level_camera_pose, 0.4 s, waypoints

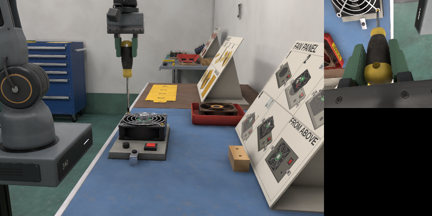R -97 57 835, 0 100 0, -100 0 -1, 31. Base. Camera 288, 0 25 97, 100 -1 0
R476514459500600500400500499031 B500500500

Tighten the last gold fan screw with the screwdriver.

R476514459500600500400500503022
